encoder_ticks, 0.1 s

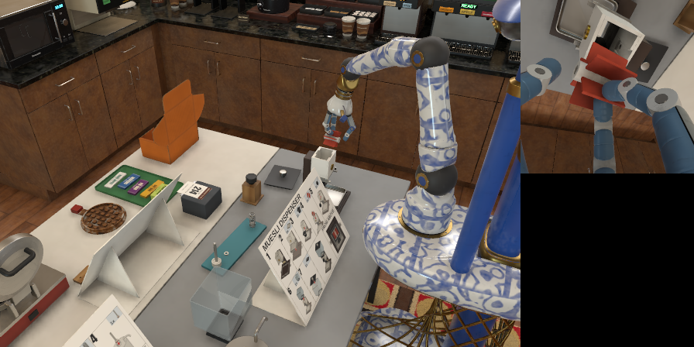R joints 37 13 4 109 7 48 -33, 443 -229 1072, 19 0 -98, 98 -8 19, 29, tips 0 -54 147, 7 -1 143, -7 -1 143. Torso joints 583. Base. Camera 41 1149 1924, 36 -72 -59, -90 -44 -2
2474,2200,2091,3290,2124,2599,1671,29,0,-54,147,7,-1,143,-7,-1,143,583,0,0,2048

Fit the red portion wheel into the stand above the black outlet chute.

2458,2222,2101,3274,2109,2604,1660,30,0,-55,146,-7,-2,136,8,-2,135,583,0,0,2048
